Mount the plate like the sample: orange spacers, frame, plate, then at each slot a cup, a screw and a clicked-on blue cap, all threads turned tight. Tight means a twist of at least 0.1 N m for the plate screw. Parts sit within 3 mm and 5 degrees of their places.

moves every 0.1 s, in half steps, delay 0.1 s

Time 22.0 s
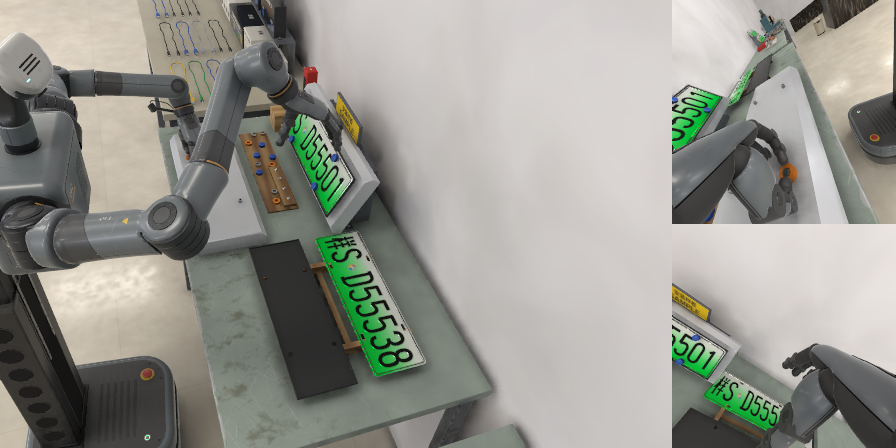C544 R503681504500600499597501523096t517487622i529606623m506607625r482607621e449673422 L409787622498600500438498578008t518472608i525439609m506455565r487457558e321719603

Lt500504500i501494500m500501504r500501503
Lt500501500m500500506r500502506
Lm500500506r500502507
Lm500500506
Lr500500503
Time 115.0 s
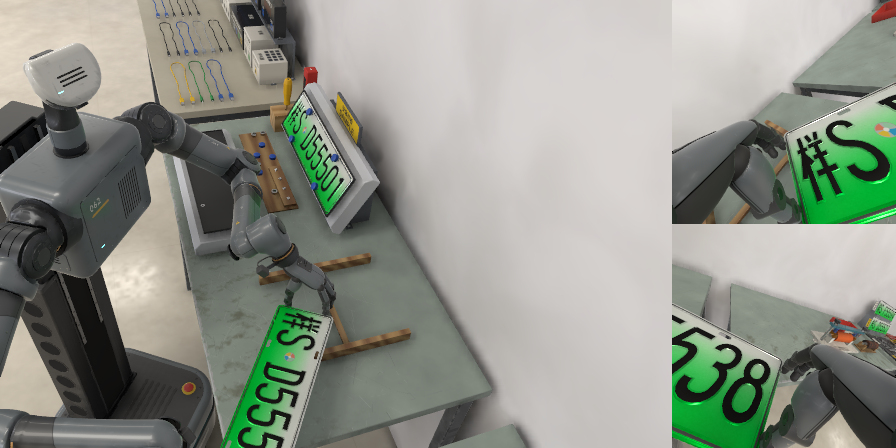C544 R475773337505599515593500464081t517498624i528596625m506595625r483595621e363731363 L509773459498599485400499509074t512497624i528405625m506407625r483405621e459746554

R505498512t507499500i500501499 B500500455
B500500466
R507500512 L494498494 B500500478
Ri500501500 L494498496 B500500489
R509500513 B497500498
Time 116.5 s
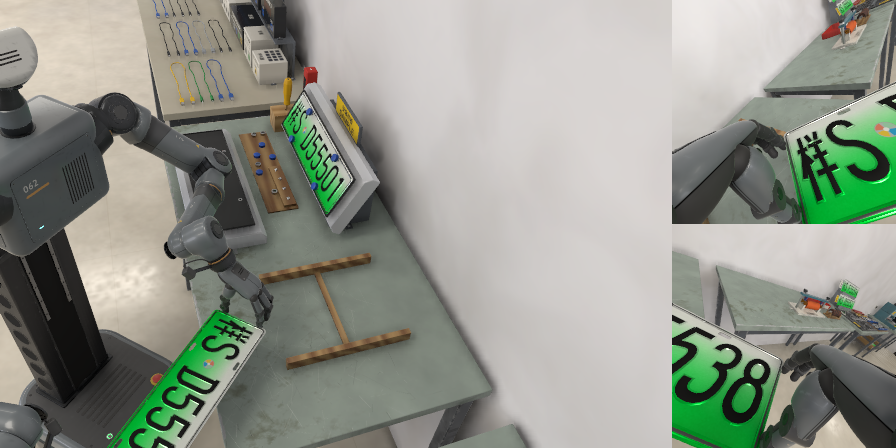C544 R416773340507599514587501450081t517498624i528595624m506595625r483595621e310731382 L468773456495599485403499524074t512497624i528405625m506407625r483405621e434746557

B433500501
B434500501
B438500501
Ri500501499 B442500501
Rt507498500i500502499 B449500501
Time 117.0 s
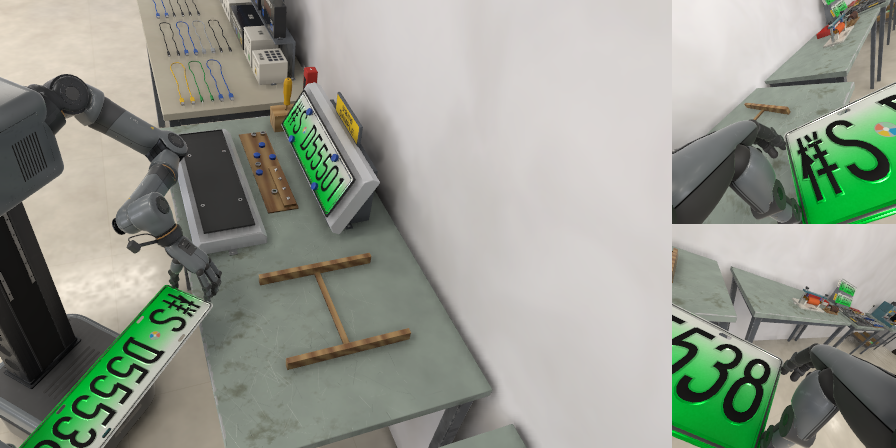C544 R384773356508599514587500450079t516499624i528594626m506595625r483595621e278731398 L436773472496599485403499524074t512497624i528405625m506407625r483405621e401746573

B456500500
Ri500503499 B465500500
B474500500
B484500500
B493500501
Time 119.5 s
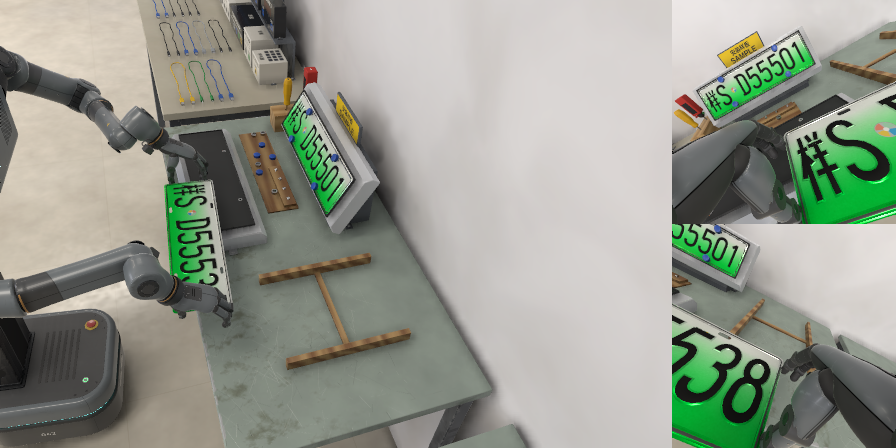C544 R448773452497599515599501515081t517498624i528595625m506595625r483595621e338731419 L416773576506599486409499458074t512497624i528405625m506407625r483405621e326746633

Ri500502499
hold
hold
R498498526 L500496502498500500500
R501498544i500501500 L501496518498498500500
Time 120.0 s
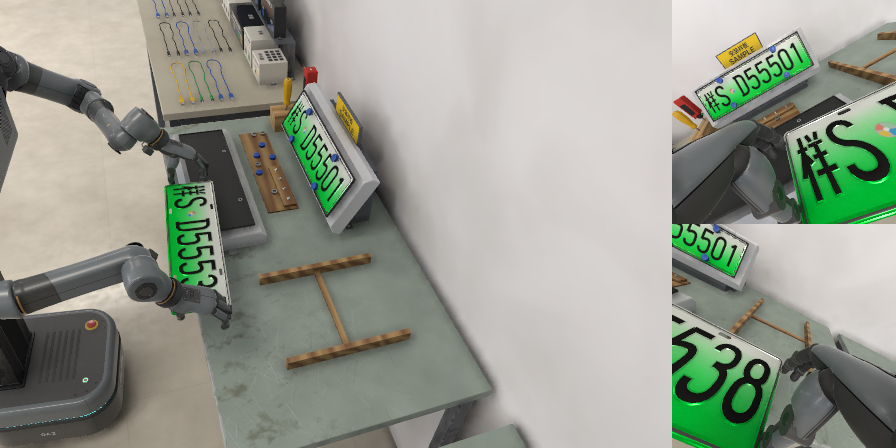C544 R447773451497599515599501514081t517497624i528596624m506595625r483595621e337731419 L416773575506599486409499459074t512497624i528405625m506407625r483405621e327746633

R504498566t507499500 L500496538
R505498582502498500500 L501496556498498500500
R506498593 L500498566
R506498597502498500500 L502496570
R506498599502498500500 L502496572498500498500
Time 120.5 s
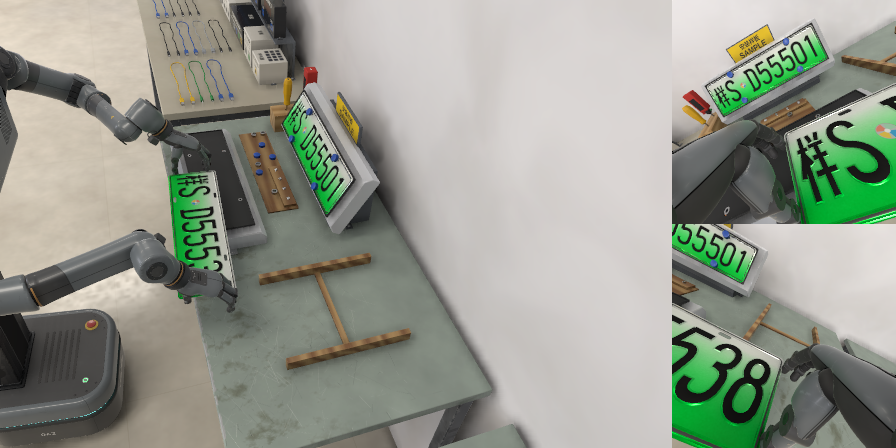C544 R449773466497599515599501515081t517498624i528596625m506595625r483595621e343734423 L416773588505599486410499457074t511496624i528405625m506407625r483405621e320745639

R506498599502498500500 L502496572498498498500e468478532
R506498599502496500500 L502496572498498500500
R506498599i500501500 L502496572
R506498599502498500500i500500501 L502498572
R506498599502498500500t508499499i500499500 L502498572498498500500
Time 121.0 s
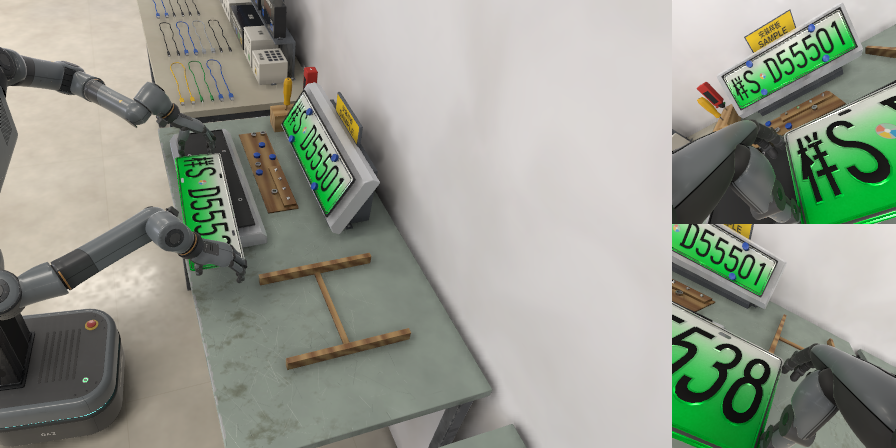C544 R452773489496599515598501517081t517498624i528596625m506595625r483595621e352739432 L417772611506599486411499455074t511496624i528405625m506407625r483405621e311739647

R506498599 L502496570
R504500598502496500500 L504496570
R504498598t508499500i500501499 L504496572500500498500
R504498598i500501500 L504496572500498498500
R504498598502498500500t508500501i500501500 L502498570e487478513
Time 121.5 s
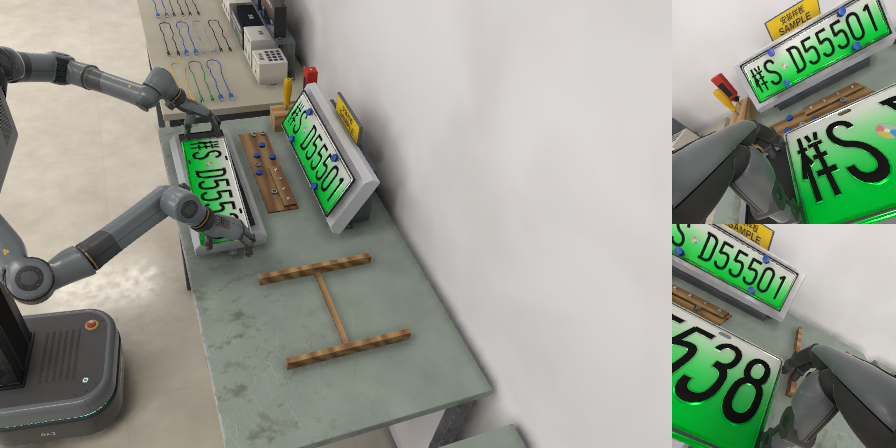C544 R455773511496599514598501519081t517498623i528595625m506595625r483595621e362742445 L417772633506599486411498453074t511496624i528405625m506407625r483405621e305734652

R504500596i500501500 L504498570498498500500
R504504592504498500500 L504502566
R503510584504498500500 L505510556
R500520568502498500500 L504520540500500498500
R499526550502498500500 L503524524
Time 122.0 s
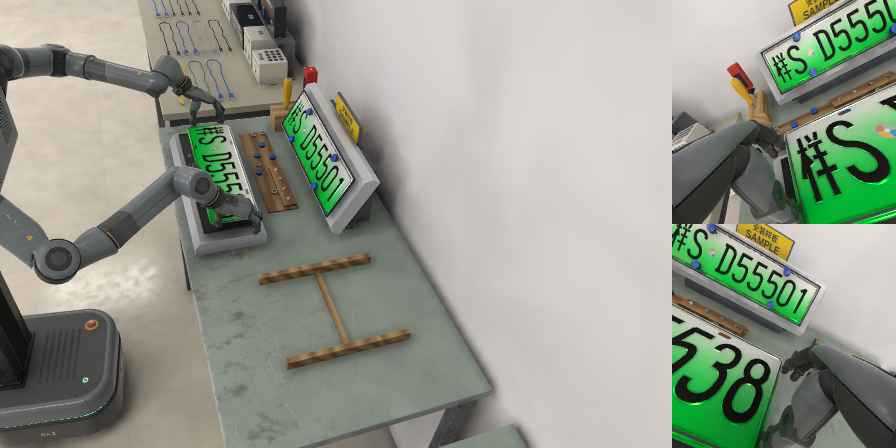C544 R458775533495599515598502521081t517498623i528595625m506595625r483595621e370742460 L417774653505599485412498452074t511496624i528405625m506407625r483405621e302730655

R496524532 L502522506
R495518518 L502516494498500498500
L503508488
hold
R495498512t507499501
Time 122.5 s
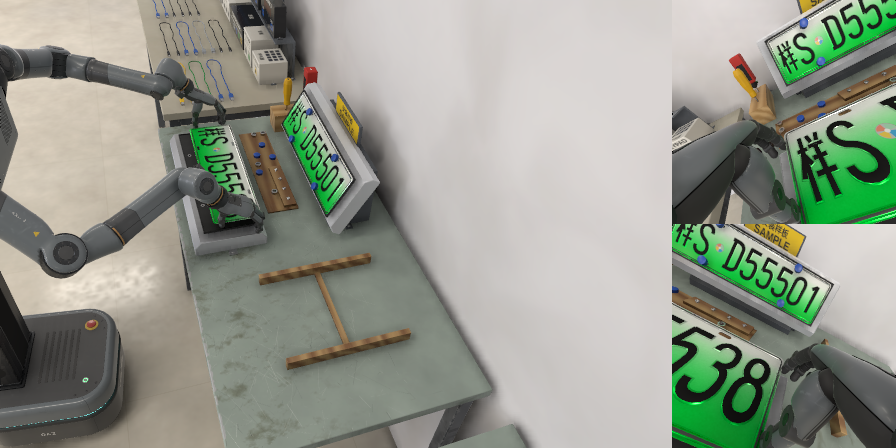C544 R458780538495599515598502522081t517498624i528595624m506595625r483595621e370744465 L417779658506599486413498451074t511496624i528405625m506407625r483405621e302731654

hold
hold
Rt507499500i500501501
Rt504499500i500499501
Rt501509501i500493501m500497500
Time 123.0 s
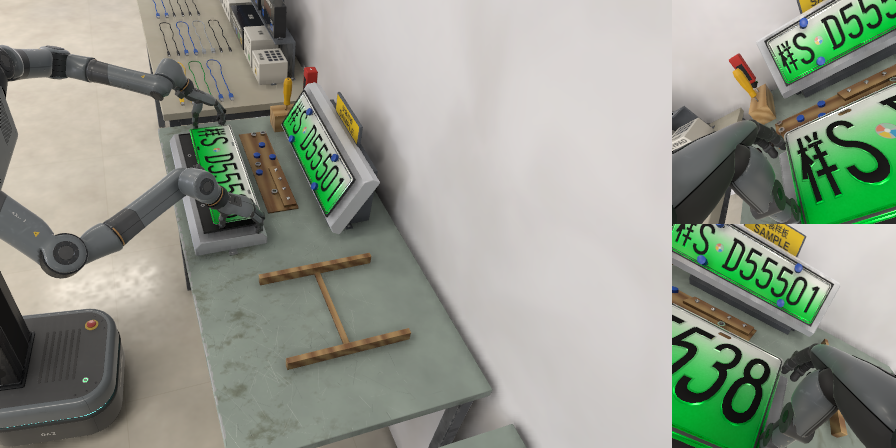C544 R458780538495599515598502522081t517498624i528596625m506595625r483595621e370744465 L417779658506599486413498451074t511496624i528405625m506407625r483405621e302731654

R493498512t501520501i499487500m500494500 L503498486
R486502507t502532499i499482500m500490500 L493500484
R476504505t502524498i499487500m500494500 L483502481498500500500
R470504502502496500500t501505499i500497500m500499500 L477502479
R470506502t500489500i501504500m500504500 L475502478
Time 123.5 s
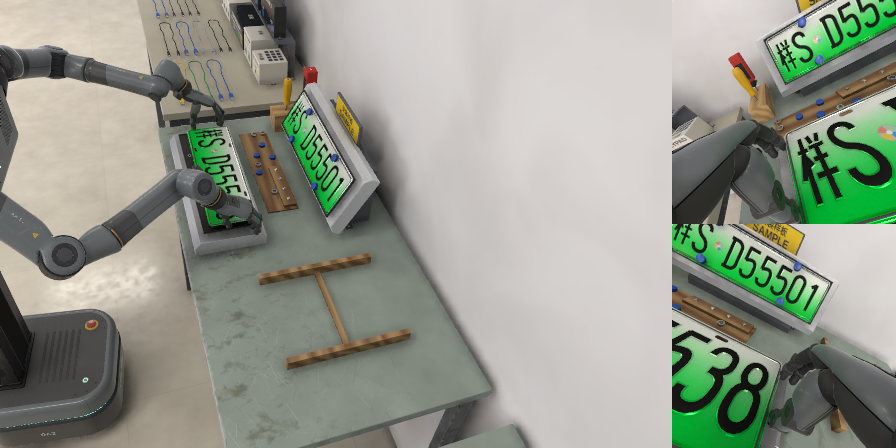C544 R457781537495599515598502520047t517522625i527583626m506587625r483595621e369745464 L416780658506599486413498451073t511497624i528406625m506407625r483405621e300731655

R476506505t500483501i501507500m500505500 L481502483
R484504505t500485501i501506500m500505500 L489502487
R492504506t500488500i501505500 L495502490
Rt501491500m500503500 L500500492
Rt501492499i500503499
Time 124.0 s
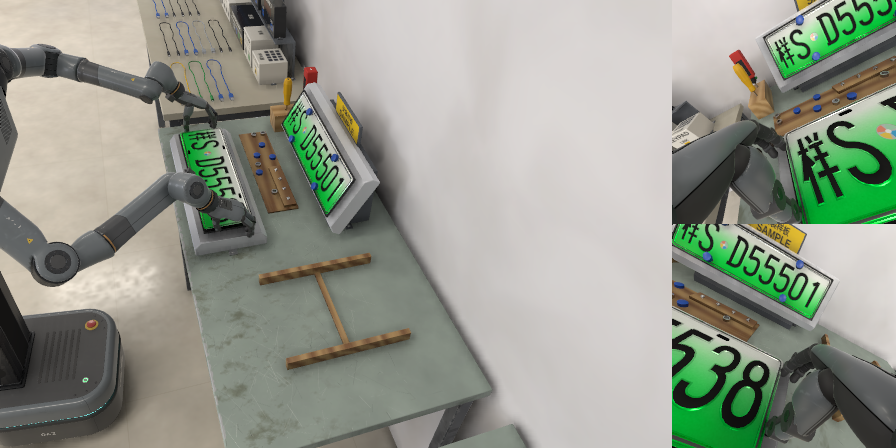C544 R452783536495599515598502521065t515510625i528590626m506592625r483595621e366747461 L410781656506599486413498451073t512497624i528406625m506407625r483405621e295731655

R496500506
Rt502495500
Rt502496500m500501500
Ri500501500
hold
Rt502497500
Ri500501500
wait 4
Rt502499500
hold
Rt502500500
hold
Rt502499500
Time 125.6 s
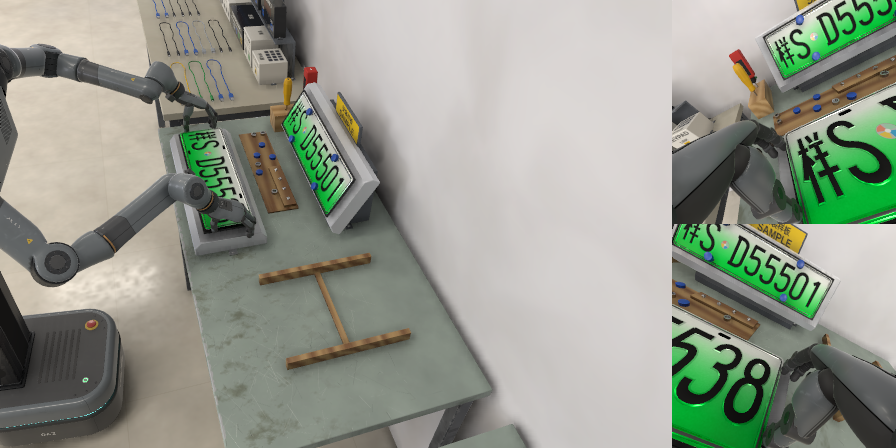C544 R452783536495599515598502522075t515503624i528594625m506594625r483595621e366747461 L410782656506599486413498451073t512497624i528406625m506407625r483405621e295731655

hold
Rt502498500
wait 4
Rt502498500
hold
hold
Rt502500500
Rt502502500i500499500m500499500
hold
Rt502500500
Rt502499500
Rt502498500m500501500
Ri500501500
R498498506t502498500
R498498504t502498500e504494494 L500498496
R500498500t502497500 L498498500
R500498498i500501500 L498498502
R502498496t502497499 L498498504500498498500i500501500
R502500494500498500500 L498500506t502505499i500498500m500498500
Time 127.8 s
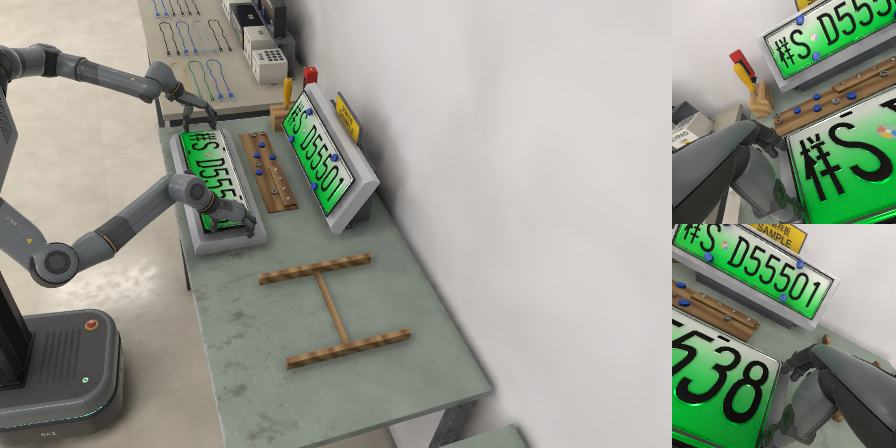C544 R452783535495599515597502522078t515500624i528594625m506595625r483595621e366746460 L410781656506599485413498451073t515496625i528407625m506407625r483405621e294731655

R502500494 L498500504
Lt500505499
R500500498
hold
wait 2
R500492500 L500494500
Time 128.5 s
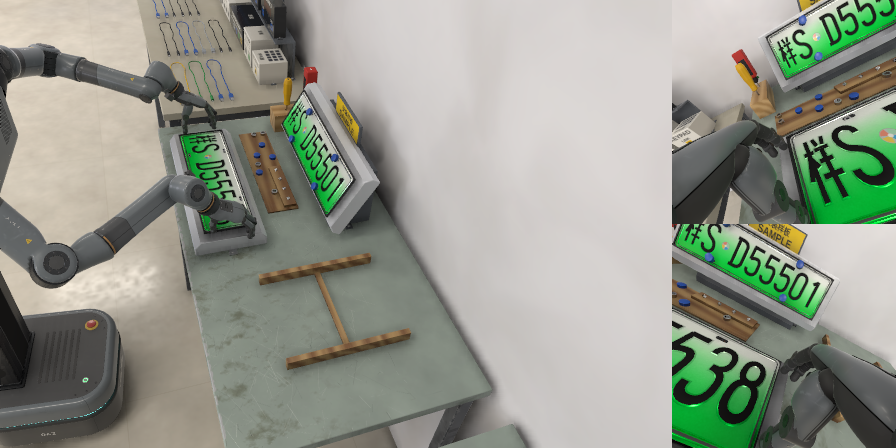C544 R453783535495599515597502523080t517498623i528595625m506595625r483595621e366746459 L410781657507599485413499450080t517502624i528405625m506405625r483405621e294731655

R500486500498500500500 L500488500502500502500
R498490502494500498500 L502490496504502502500
R496496504490500495500 L505496490508504502500
R496500506490500495500 L505500488510504503500
R498498504490502495500 L505502488510504503500
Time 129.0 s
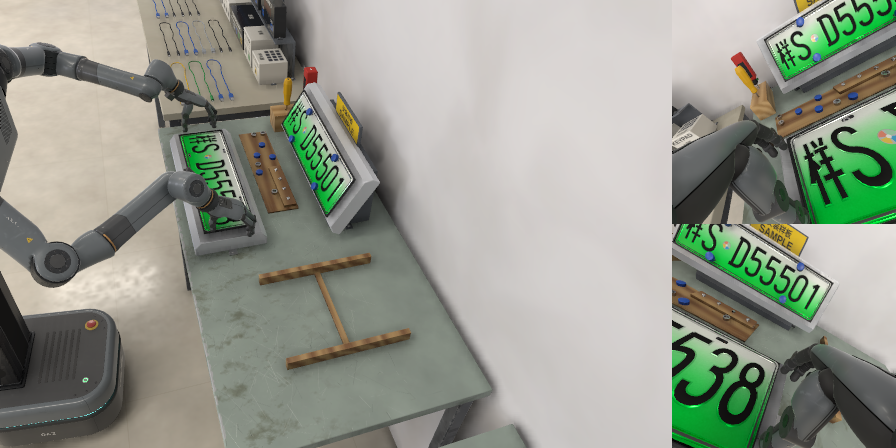C544 R452781535496599513597501523080t517498623i528595625m506595625r483595621e367745459 L410780657505599488413499451080t517502624i528405625m506405625r483405621e295730656

R498500504490502497500 L505502488510504503500
R498500506490500497500 L505500490510504505500
R498500504488500495500 L505502490508502504500
R496500504490500495500 L505504490508502502500e510496501
R496504504494500498500 L500506494e504496500
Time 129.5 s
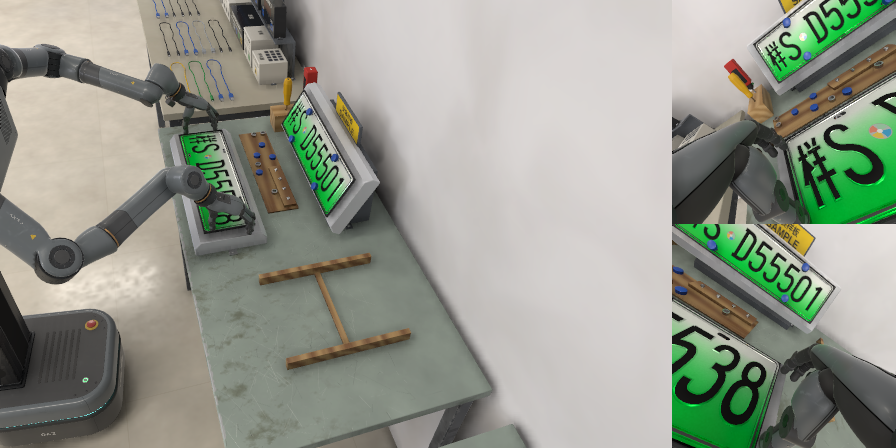C544 R452781536499600503598500522080t517498623i528595625m506595625r483595621e369744462 L411780654502600497411500454080t517502624i528405625m506405625r483405621e298731655

R498508502 L500506498502502500500
R500510500498500500500 L500508498
R500510498 L500508498
R500504500 L500506502
R498506502t500501501 L498506504
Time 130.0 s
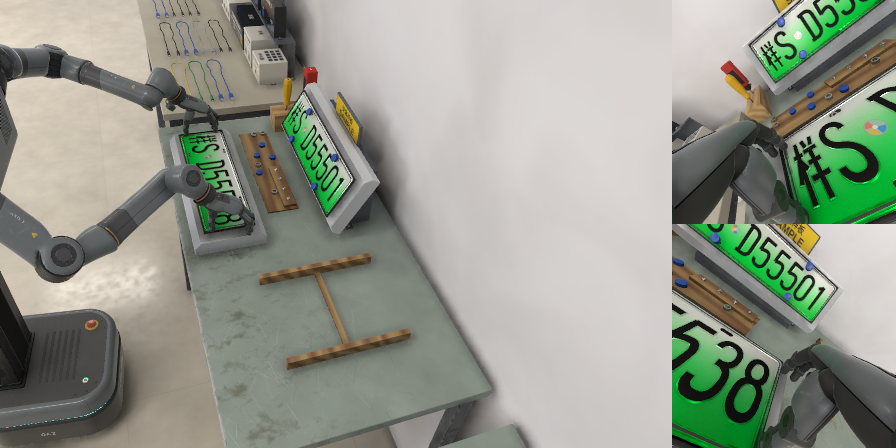C544 R452782536501600499598499522081t517498623i528595625m506595625r483595621e369744463 L411782653501600500411501455080t517502624i528405625m506405625r483405621e299731655

R500506504 L498506504
R498504504 L498504506
R498500504 L498502506
R498496502 L498498506
R500494500504500500500 L498492506t499499499i500500499
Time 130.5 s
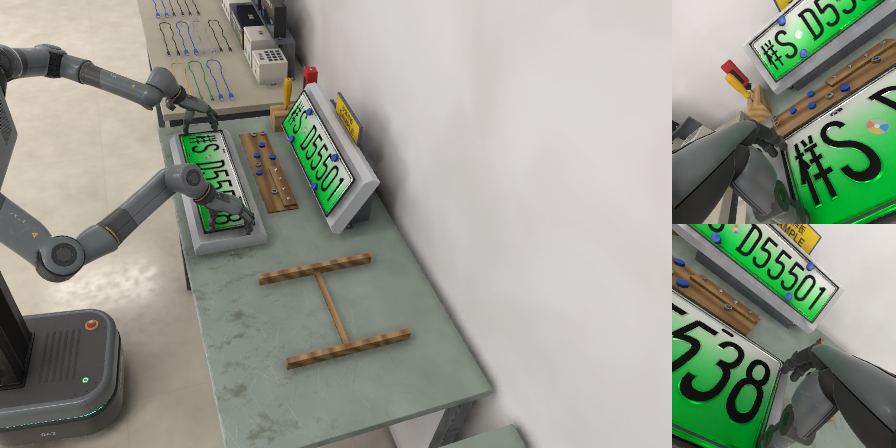C544 R451782536501600498598500522080t516498624i528595625m506595625r483595621e369745463 L411782654501600500411501455081t518502624i528405625m506405625r483405621e298731655

R502492494506500500500 L498488506498500498500
R505494490510500501500 L495492510492500498500t499500500
R505498488512500503500 L495496514490500495500
R505502488510500503500 L495498516492500496500
R502502494506500502500 L497498510494500498500
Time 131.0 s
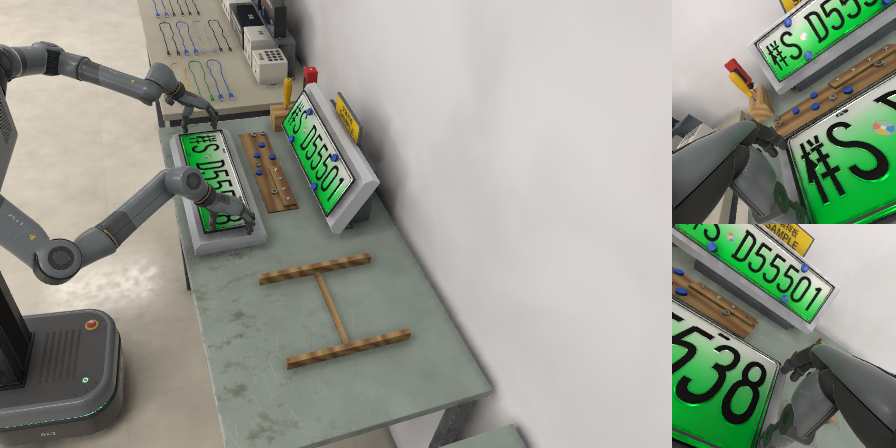C544 R452781536500600504598499522080t517498624i528595625m506595625r483595621e368745461 L410780656502600496411500455080t517502623i528405624m506405625r483405621e296729656

L498502504
R500500500502500500500
hold
hold
R510498509496500504500 L496496496502500506500
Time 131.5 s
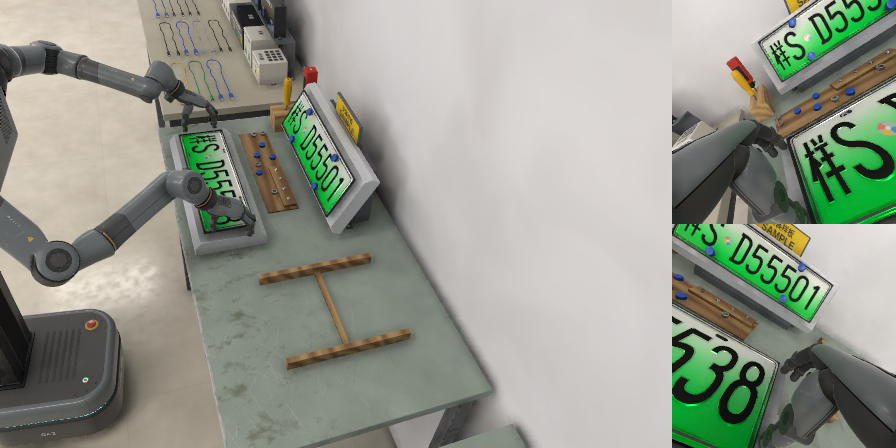C544 R452781535499600508597499522080t517498624i528595625m506595625r483595621e367745460 L410780657504600493411500455080t516502624i528405624m506405625r483405621e295729656

R519496517490500505500 L492494492503500510500
R523496521488500507500 L492496492505500512500
R521500517488500507500 L492500494505500512500
R511502511 L494502494
R504506504 L498504496
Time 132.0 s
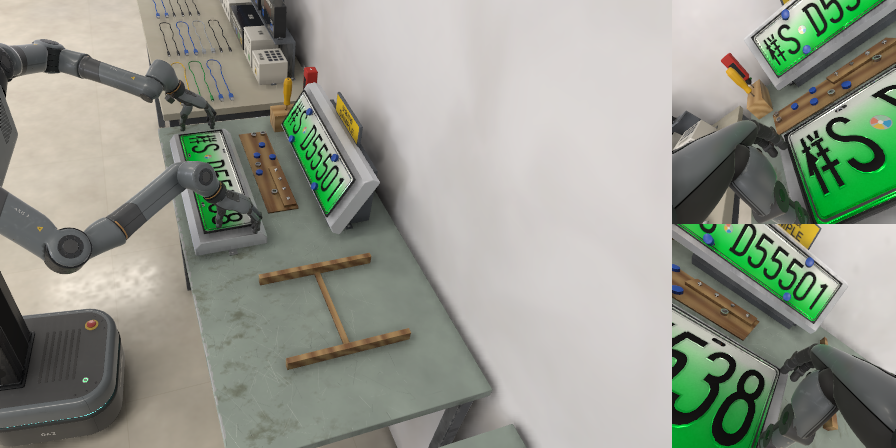C544 R457781538493600500597506522080t517498624i528595625m506595625r483595621e373741468 L408780656495600496411494455080t516502624i528405624m506405625r483405621e297728656

R500506500 L498506498
R498504498 L500504500
R498504500 L500504500
R498504500
R496504502
